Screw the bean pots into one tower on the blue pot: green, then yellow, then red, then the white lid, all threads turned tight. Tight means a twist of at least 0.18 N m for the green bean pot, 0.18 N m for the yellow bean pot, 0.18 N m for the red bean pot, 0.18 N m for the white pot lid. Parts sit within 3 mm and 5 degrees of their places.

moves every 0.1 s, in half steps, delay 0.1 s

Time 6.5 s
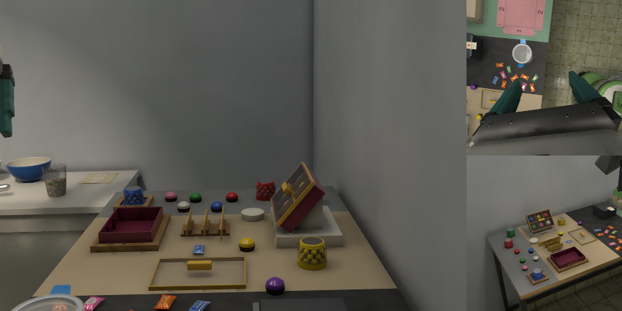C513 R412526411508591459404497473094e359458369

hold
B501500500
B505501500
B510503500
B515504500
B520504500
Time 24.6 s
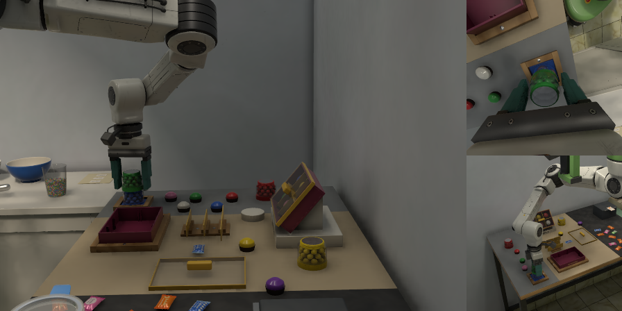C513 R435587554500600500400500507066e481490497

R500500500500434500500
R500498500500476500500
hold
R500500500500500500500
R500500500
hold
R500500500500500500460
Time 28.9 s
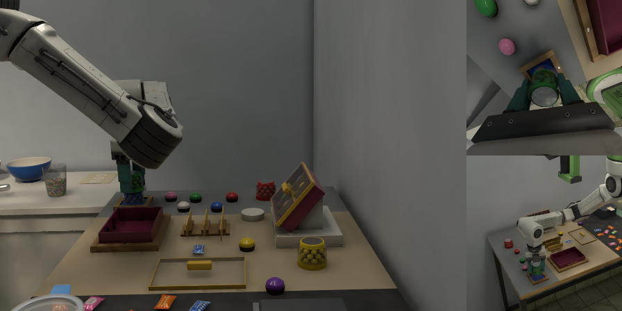C513 R435588554500600500457500410053e461540476

R500500500500542500500
R500500500500514500500
hold
hold
R500500500500500500510
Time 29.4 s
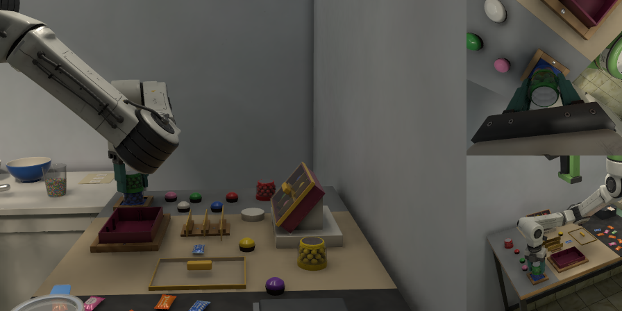C513 R435588554500600500428500431053e460542476

R500500500500500500509
hold
hold
hold
hold
R498500500500484500500
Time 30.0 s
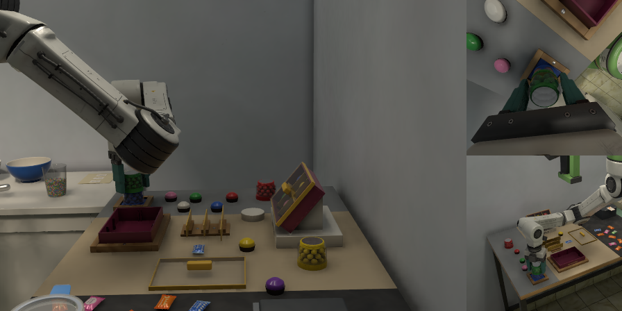C513 R435588554500600500428500431062e460542476

R498500500500454500500
R500498500500424500500
R500498498500404500500
R500500498500394500500
R500500500500390500500
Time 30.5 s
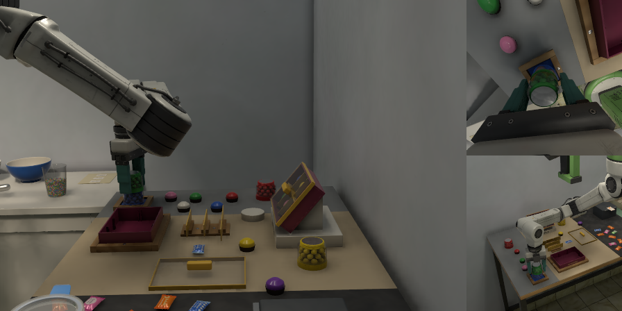C513 R435588554501600500480500402062e466535477

R500498500500390502500
R498498500500390502500
R500498500500390500500
R500498500500390500500
R500498500500390500500
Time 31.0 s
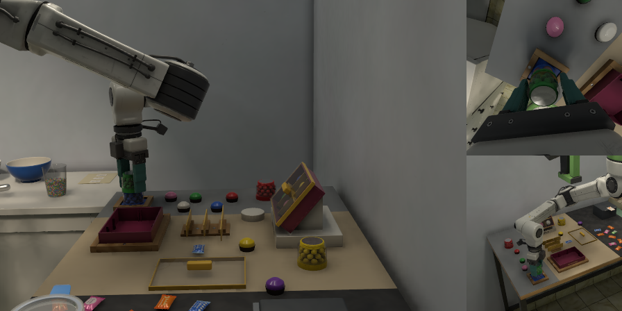C513 R435588554500600500574500432062e475520482

R500500500500392500500
R500500500500390500500
R500498500500390500500e511462516
R500498500500390502500
R498500500500390502500
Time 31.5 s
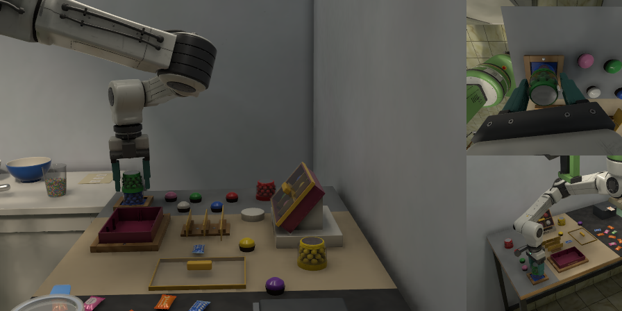C513 R435587554500600500596500527062e479508487

R500500500500390500500
R500498500500390500500
R500498500500390500500
R500498500500390500500
R498498500500390500500
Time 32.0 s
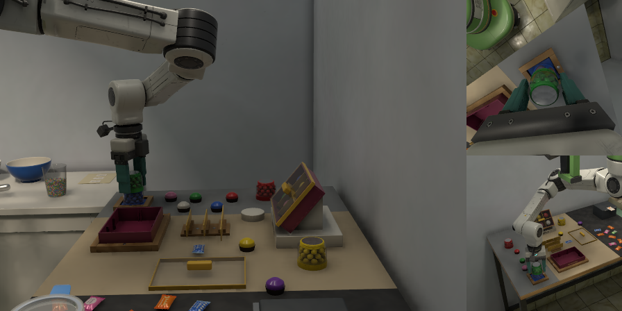C513 R435587554500600500527500596062e481497493

R500500500500390500500e501474516
R500500500500390502500
R500498500500390502500
R500498500500390500500
R498500498500390500500
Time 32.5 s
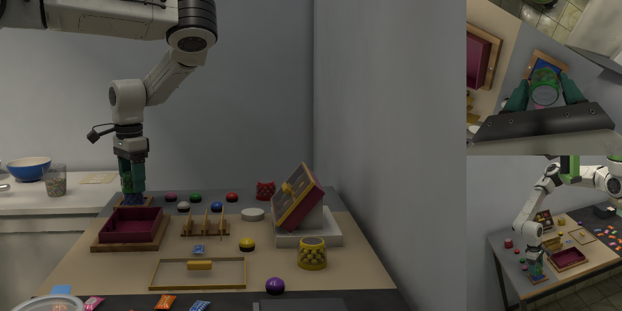C513 R435587554500600500432500573062e481489498

R500500500500398500500
R500498500500412500500
R498498500500438500500
R500500500500472500500
R500500500
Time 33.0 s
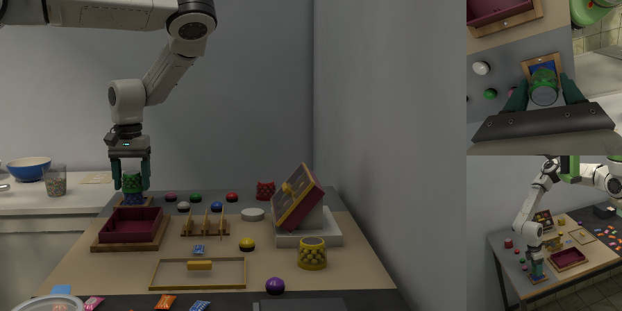C513 R435587554500600500400500506062e480484502

R500500500500500500500
hold
R500498500500500500460
R500498500500500500460
R500500500500500500460
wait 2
R500498500500500500460
R500498500500500500490
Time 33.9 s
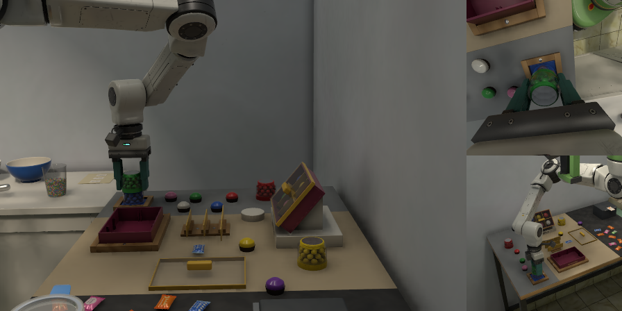C513 R435587554500600500400500505054e480483502

R500498500500500500490
R498498498500518500490
R498500498500550500500
R500500500500578500500
R500500500500596500500
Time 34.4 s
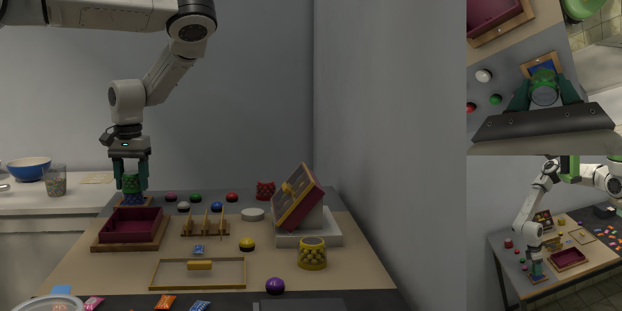C513 R435587554500600500404500529053e481484501

R498500498500606500500e503530480
R498500498500610500500
R500500498500610500500
R500500500500610500500
R500500500500610500500
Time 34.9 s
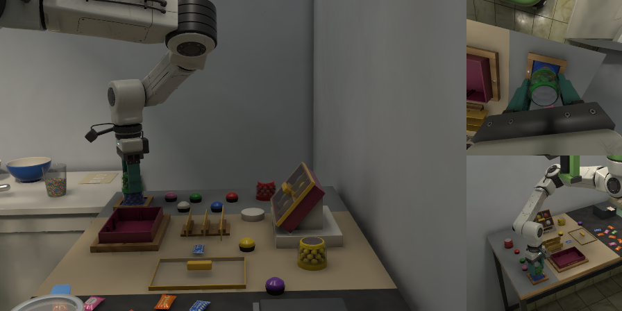C513 R435588554500600501471500596053e481491497

R500500500500610500500
R500500500500610500500
R500500500500610500500e495542478
R500500500500610500500
R500500500500610500500
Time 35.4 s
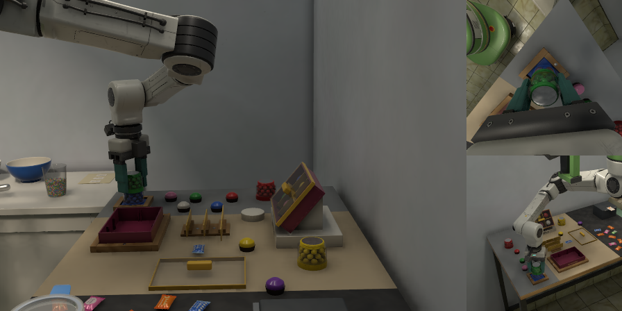C513 R435588554501600500566499575053e481500492

R500500500500610500500
R500500500500610500500
R500500500502610500500
R500500500502610500500e485548475
R500500500500610500500
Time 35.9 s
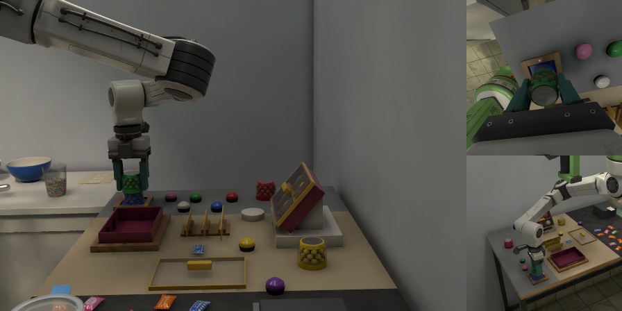C513 R435588554501600500598499482053e478511486

R500500500500610500500
R500500500500610500500
R500500500500610500500
R500500500502610500500
R500500500502610500500e467556479
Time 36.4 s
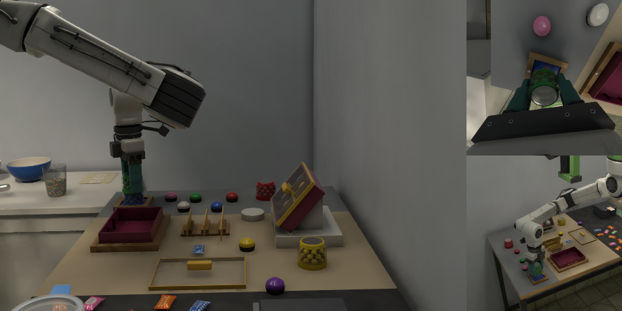C513 R435588554500600500536500407053e473524481

R500500500500610500500
R500502500500608502500
R498502500502600500500
R500500498502586500500
R500500500500558500500
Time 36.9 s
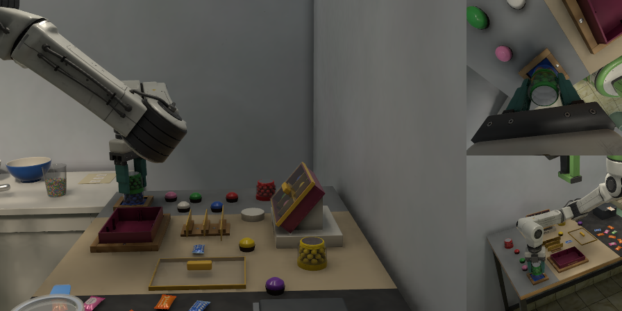C513 R435588554501600500444501417053e464538477

R500500500500528500500
hold
hold
R500500500500500500510
R500500500500500500509
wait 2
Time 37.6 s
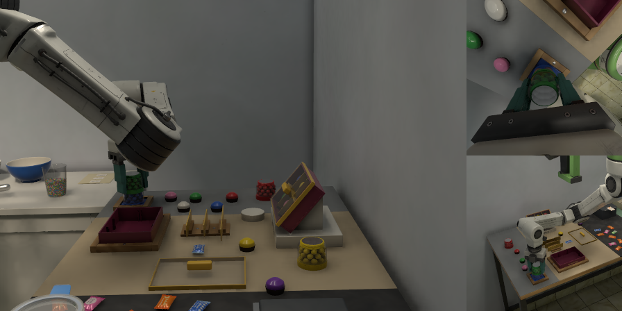C513 R435588554500600500429500429053e461541476

hold
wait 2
R498498500500498500500
R498496500
R500496500500498500500
R500498500
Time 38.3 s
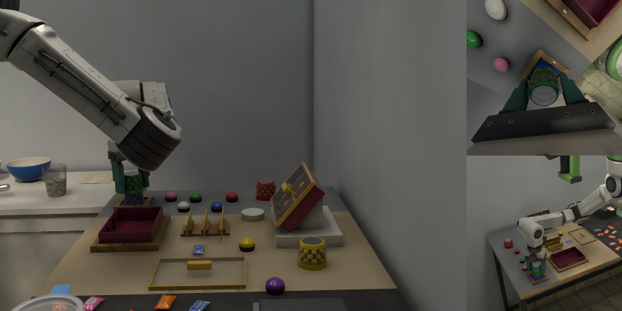C513 R435588554500600500430500429062e461541476

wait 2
R500500500500500500460
R500500500500500500460
R500500500500500500460
hold
R500500500500500500460
R500500500500500500460
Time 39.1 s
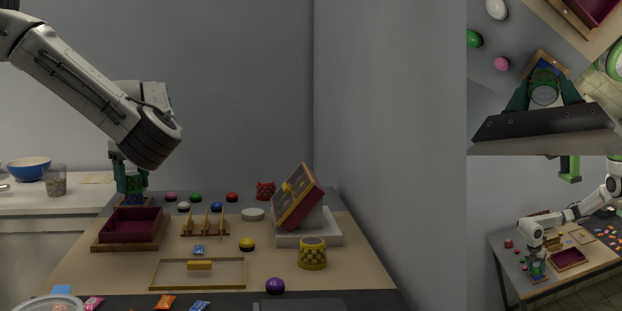C513 R435588554500600500430500428054e461541476

R498500500500500500490
R498500500500500500490
R500500500500512500490
R500500500500534500500
R498500500500550500500
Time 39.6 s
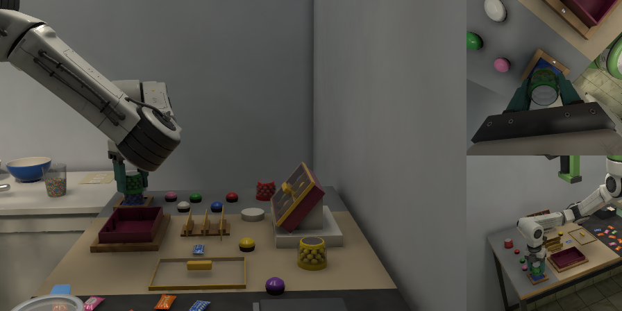C513 R435588554501600500426501433053e460541476

R498500500500558500500
R498500500500546500500
R500500498500524500490
R500500498500510502490
R498500498500504502490
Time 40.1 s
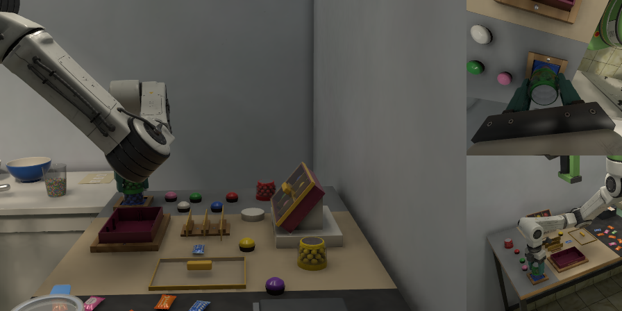C513 R435588554501600500408501461053e455546475

hold
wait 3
R500500498498502500521
hold
hold
hold
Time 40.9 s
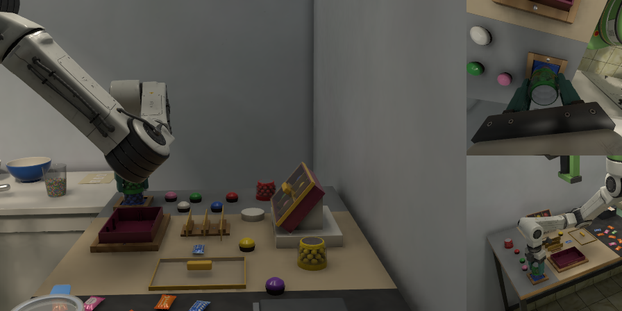C513 R435588554500600500408500462053e455546475

hold
hold
hold
hold
R498490500500498500500
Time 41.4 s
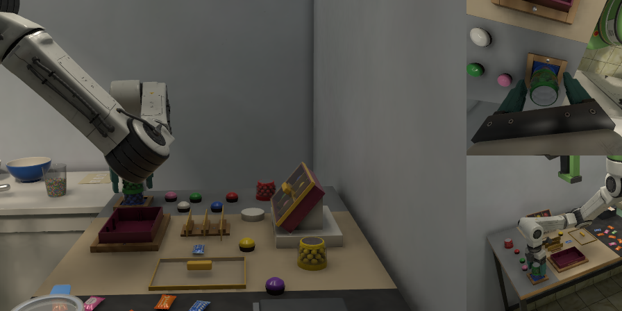C513 R435588554500600500407500463074e455546475

R498472500500494500500
R500450500502490500500
R502428500502486500500
R508412496504482498500e549446518
R517404487508480494500e568422501
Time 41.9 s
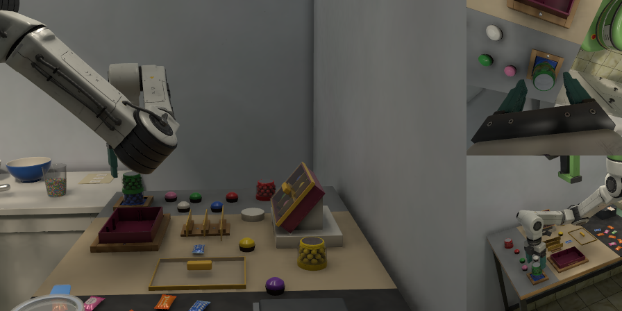C513 R435575554500600501411501455074e459543478

R531412475514480489500e565420471
R546428462519480485500e545440436
R556446451521480481500
R562464447521482477500
R564476447519484473500
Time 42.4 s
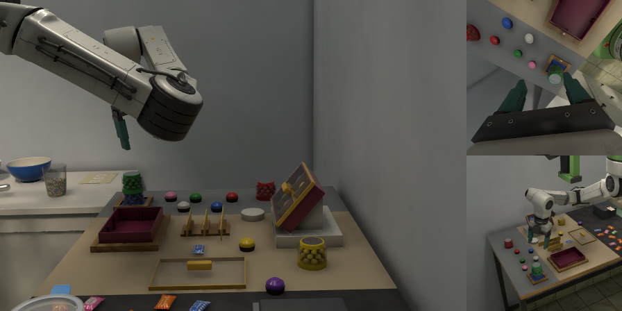C513 R446556545512598518422521440074e472526466

R566484447515484471500
R567490443511484469500
R569494437507486468500
R573496433499486468500
R577498428491486472500
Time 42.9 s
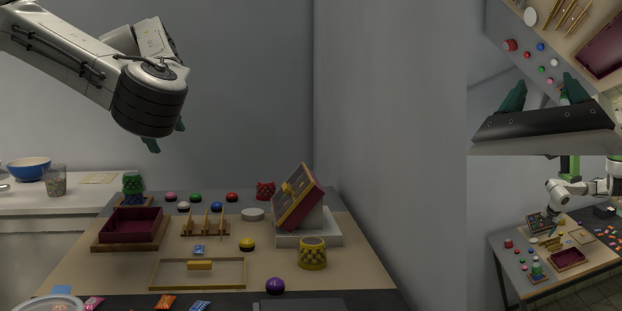C513 R464553529535588531441547434074e469519436

R579500422483486479500e480436413
R578500420479486483500e481430425
R576498420477486487500
R576498420477486489500
R576500420477486489500
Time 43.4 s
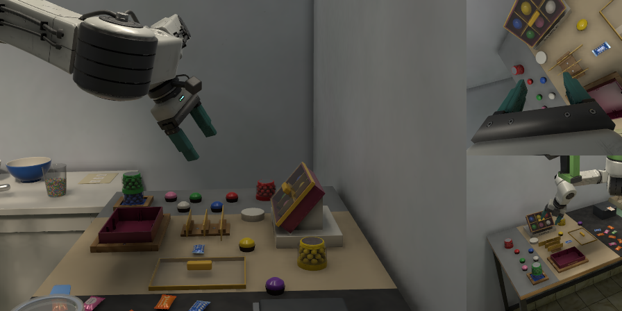C513 R486553508547586522460543419074e463503414

R576500420476486491500e474454455
R576502420476484493500e474460463
R577506422478484493500
R575512423480484495500
R573520425480484497500
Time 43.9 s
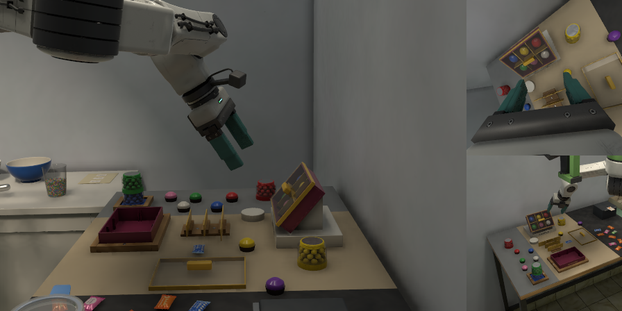C513 R506554487551585511475526407074e456490402

R569534427480484497500
R565546431480484497500
R559558435482484497500e502500504
R554570446484484499500
R542574456486484499500
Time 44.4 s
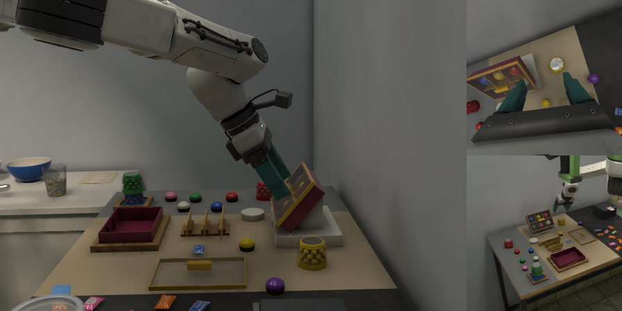C513 R524566468552586503490509401074e454486399

R531570469488486499500
R519556479490490498500
R511542487494492500500
R506526494496496500500
R502512498498498500500
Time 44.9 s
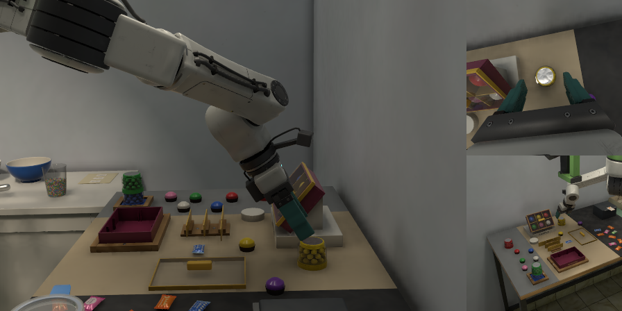C513 R531581461552586501500500400074e455493402

hold
hold
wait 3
R498496500
hold
R500498500
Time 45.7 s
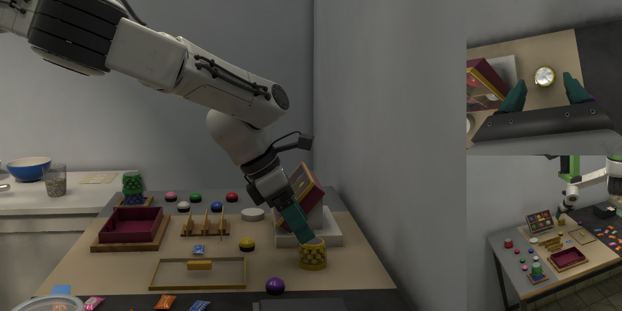C513 R531582461552586501501500400074e456493403

hold
hold
R504510502
R510522502
R516530499
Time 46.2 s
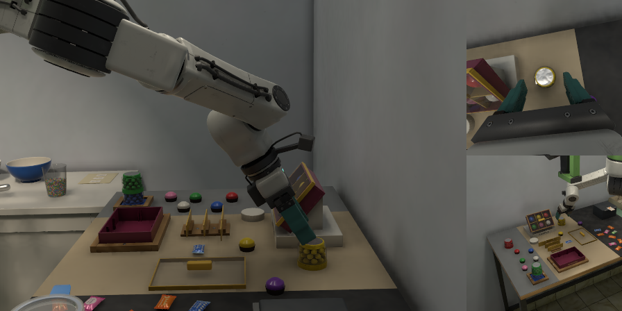C513 R531584461552586501501500400074e456494403

R520534499
R518534499e511516516
R516530501
R510522500
R506516500
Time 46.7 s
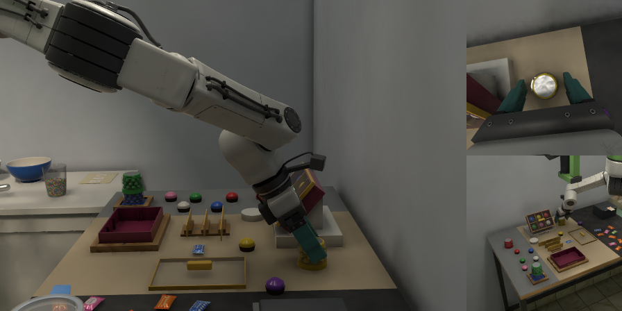C513 R536592461551586501501500400074e459499407

R504506500
hold
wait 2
R500500500500500500460
R500500500500500500460
R500500500500500500460
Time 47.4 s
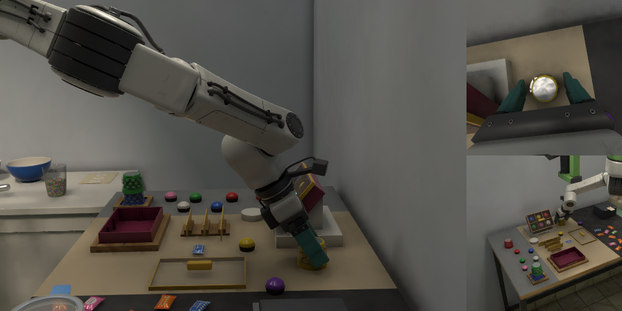C513 R537594461552586501501500400074e459500408

R500498500500500500460
R498498500500500500460
R498498500500500500460
R500500500500500500490
R500500500500500500490
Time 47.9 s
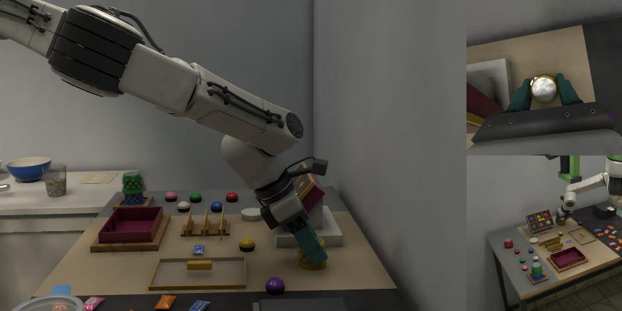C513 R537593461552586501501500400051e459500408

R500488500500498500490
R500470502500492498500
R500446502500482498500
R498422504500472500500
R496404506500466502500
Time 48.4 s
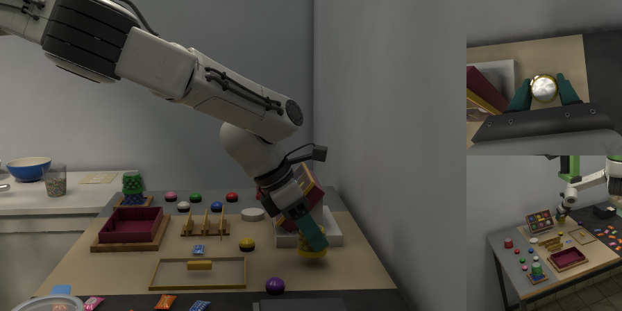C513 R537585462552585505510500401051e458496406

R491394512502464500500e487408475
R477396521502462500500e481416475
R461406534500462500500
R446422549500462500500
R433438561500462500500
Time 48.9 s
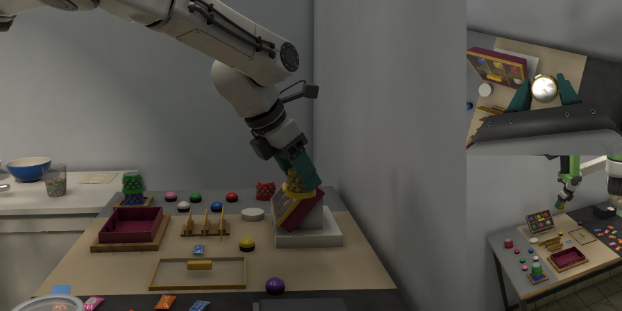C513 R531559468547585522543499410051e454474399

R423454568500462500500
R415470574500462502500
R413482576500460502500
R411490576500460500500
R411496576502462500500
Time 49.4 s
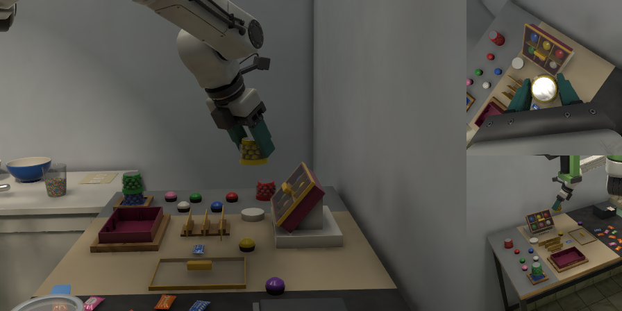C513 R509550487536586537572499431051e452466398

R411500576502462500500e521498519
R409500574500462502500
R409500574500462502500
R409500574500460500500
R409500574500460500500
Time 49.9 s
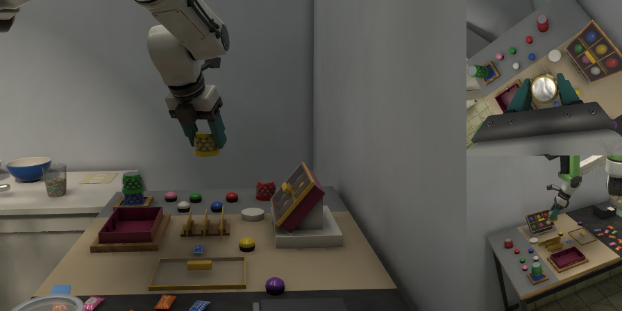C513 R485550507521586547592500460051e458466404

R411498574500462500500
R411498572500462500500
R409502572500462500500
R409506572500462500500e554516582
R413516570500462500500e552522592
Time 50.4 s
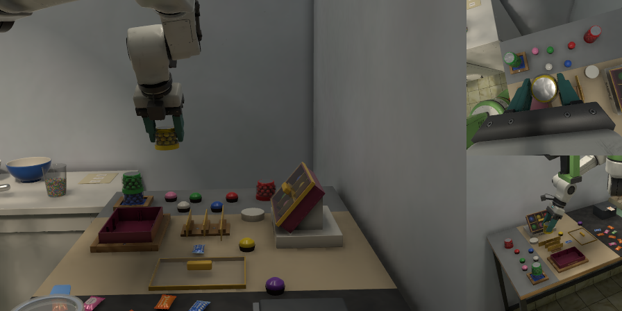C513 R461550527503586552600499496051e470470418

R417530566500462500500e548532594
R427542557500464502500e540544586
R444550543500468500500
R461552528500476500500
R477540517500484500500
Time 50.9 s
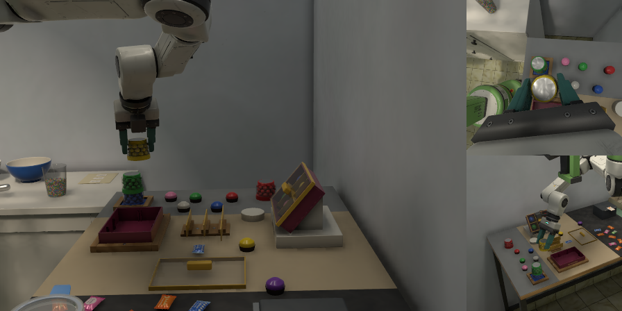C513 R442561542486586550596499528051e482479441

R488526509500490500500
hold
hold
hold
R494498510
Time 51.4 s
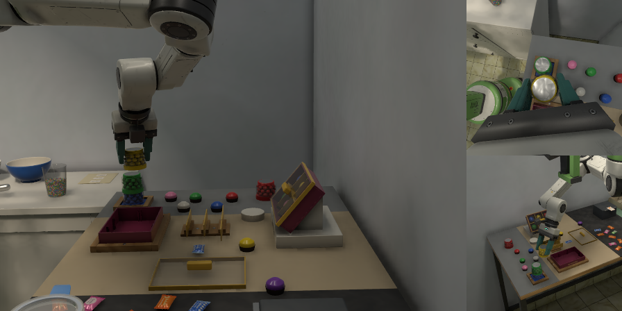C513 R439566543483586549594499534051e483484446

R489500525
R486502537
R484506543
R482510545
R484516541
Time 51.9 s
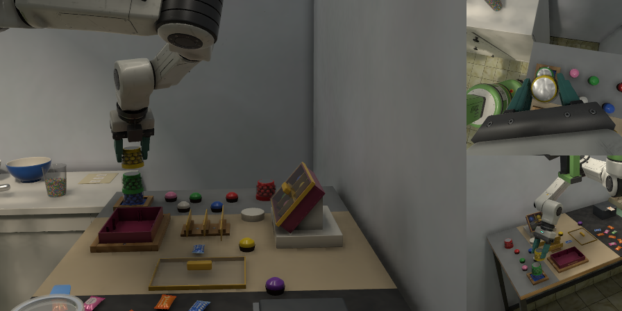C513 R436567551483586548594499534051e484487454

R489522529e502518536
R493526514e499516524
R496522506500498500500e498516510
R500516500500502500500e498514500
R502508500500512500500e496520494
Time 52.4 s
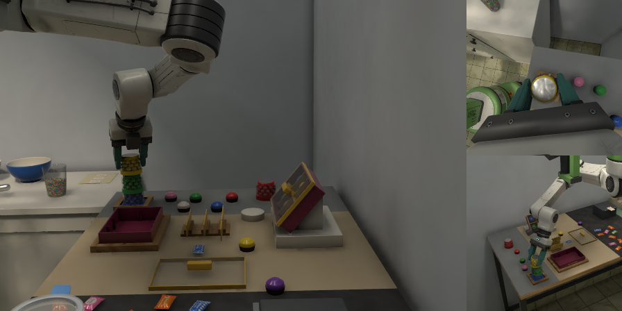C513 R434573557483586548594499534051e485493462

R502502500500522500500
R502502500500532500500
R504502500500538500500
R504502500500540500500
R504502500500540500500
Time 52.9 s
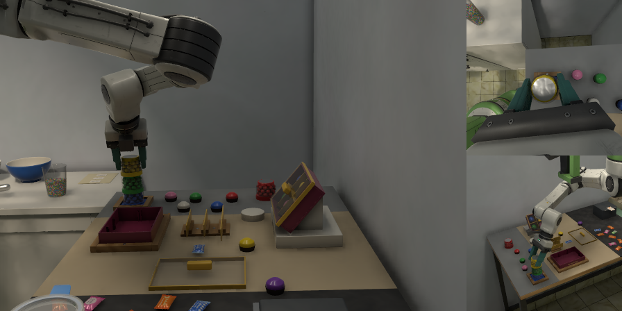C513 R435573557496586551600500509051e482502460

R504502500500540500500
R504502500500540500500
R504502500500540500500
R504502500500538500500
R504502498500538500500e481540521
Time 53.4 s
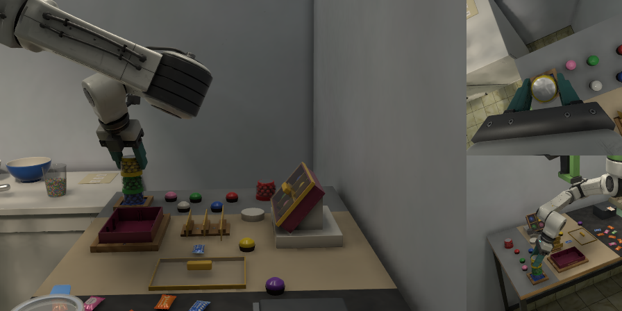C513 R436573557514586550596500473051e477516461

R504502498500540500500
R504502498500540500500
R502502498500538500500
R502502498500524500500
hold
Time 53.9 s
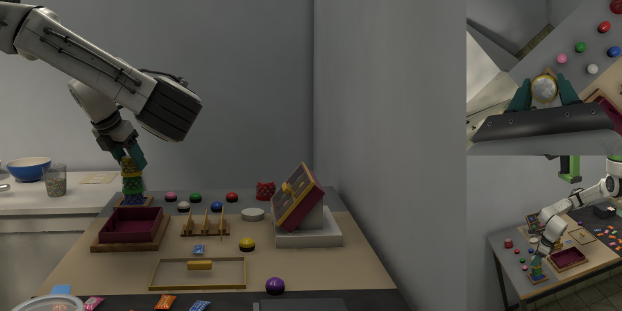C513 R437573556530586542582500442051e472527466

hold
R500502500500500500515
hold
hold
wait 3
R500500500498498500500
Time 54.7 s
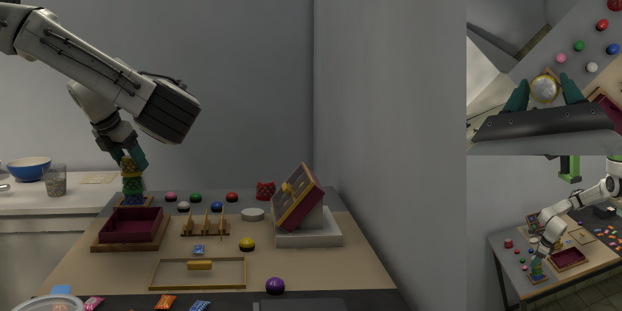C513 R437574557530586542581500441066e471528467

R498502498490488506500
R496506498481476513500
R494508496471460515500
R492510494465444516500
R492508494460426512500
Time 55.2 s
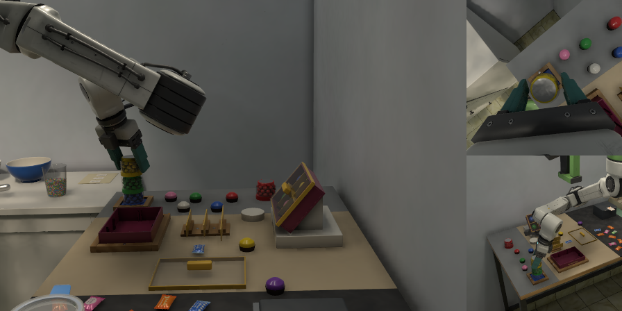C513 R436575556517593534590499456066e475522469

R496508492460412506500
R498506492462402500500
R500504492466394494500e509444574
R500502496480390493500
R500502498494390498500
